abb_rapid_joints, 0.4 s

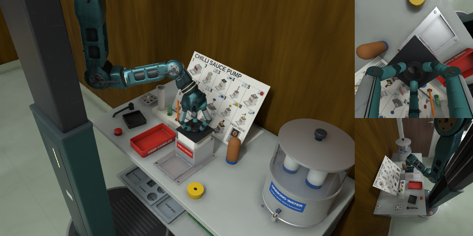R joints 43 -11 113 -22 -63 -145, 282 -244 163, 6 -7 -100, -26 96 -8, 39, tips 0 -28 152, 24 14 150, -24 14 151. Torso joints 834. Base. Camera -382 -836 907, 54 56 -62, 72 -69 1
MoveAbsJ [43.4,-10.8,113.0,-22.5,-63.3,-144.5], vmax, fine, tool0;
g_MoveTo 39.2;
Set_thumb [0.0,-27.6,151.6];
Set_index [24.5,14.1,149.8];
Set_middle [-24.1,13.9,150.9];
Set_torso [834.2];
Set_base [0.0,0.0,0.0];

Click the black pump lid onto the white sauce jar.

MoveAbsJ [43.5,-11.2,112.7,-22.8,-62.7,-144.2], vmax, fine, tool0;
g_MoveTo 26.7;
Set_thumb [0.0,-28.8,151.6];
Set_index [24.5,14.1,150.9];
Set_middle [-24.2,14.0,152.1];
